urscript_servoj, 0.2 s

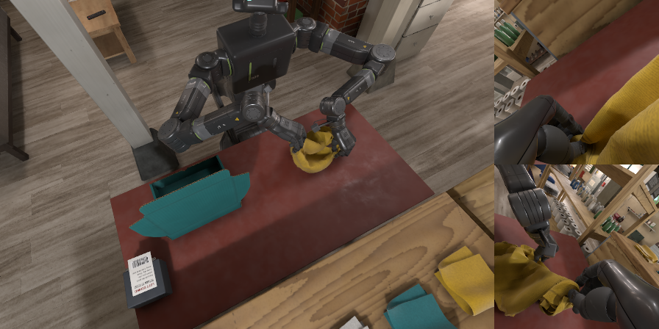R joints 93 46 -59 114 83 -71 18, 493 -88 188, 11 13 -99, 63 75 17, 0, tips 24 57 119, 21 72 125, 6 42 122, -12 55 122, -27 57 110. L joints 96 36 -93 110 49 -85 89, 541 119 17, 0 0 -100, -98 -20 0, 0, tips 14 -35 125, 21 -50 125, 2 -49 125, -12 -47 122, -27 -49 110. Torso joints 178. Base. Camera 878 -420 932, -45 18 -88, 44 90 -5
servoj([1.6270, 0.8037, -1.0347, 1.9949, 1.4436, -1.2388, 0.3098]) # right
rq_move(255) # right
set_thumb([0.024, 0.057, 0.119]) # right
set_index([0.021, 0.072, 0.125]) # right
set_middle([0.006, 0.042, 0.122]) # right
set_ring([-0.012, 0.055, 0.122]) # right
set_little([-0.027, 0.057, 0.110]) # right
servoj([1.6821, 0.6267, -1.6147, 1.9277, 0.8517, -1.4858, 1.5581]) # left
rq_move(255) # left
set_thumb([0.014, -0.035, 0.125]) # left
set_index([0.021, -0.050, 0.125]) # left
set_middle([0.002, -0.049, 0.125]) # left
set_ring([-0.012, -0.047, 0.122]) # left
set_little([-0.027, -0.049, 0.110]) # left
set_torso([0.178])
set_base([0.000, 0.000, 0.0000])

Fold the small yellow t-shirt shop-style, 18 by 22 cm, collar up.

set_thumb([0.020, 0.076, 0.107]) # right
set_index([0.020, 0.056, 0.121]) # right
set_middle([0.005, 0.037, 0.119]) # right
set_little([-0.027, 0.058, 0.110]) # right
servoj([1.6795, 0.6271, -1.6177, 1.9283, 0.8480, -1.4850, 1.5593]) # left
set_thumb([0.020, -0.074, 0.106]) # left
set_index([0.019, -0.029, 0.116]) # left
set_middle([0.005, -0.039, 0.120]) # left
set_base([0.000, 0.000, -0.0001])
